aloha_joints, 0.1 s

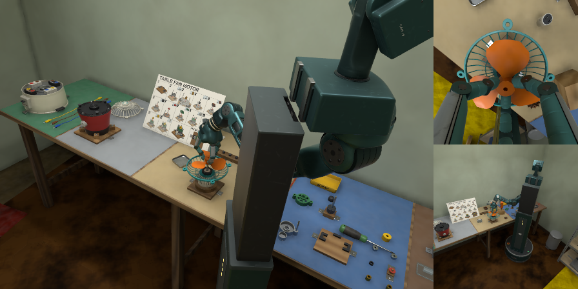R joints -119 39 77 28 -86 140, -228 452 962, -2 0 -100, 96 -26 -2, 23, tips 0 -20 152, 17 10 152, -17 10 152. Torso joints 713. Base. Camera -268 -605 1747, 5 83 -56, 100 -1 7
[-2.070, 0.685, 1.351, 0.494, -1.506, 2.442, 0.16, 0.000, -0.020, 0.152, 0.017, 0.010, 0.152, -0.017, 0.010, 0.152, 0.713, 0.000, 0.000, 0.000]

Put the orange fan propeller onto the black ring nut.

[-2.070, 0.680, 1.338, 0.495, -1.490, 2.433, 0.06, 0.000, -0.007, 0.146, 0.003, -0.001, 0.144, -0.003, 0.000, 0.144, 0.714, 0.000, 0.000, 0.000]
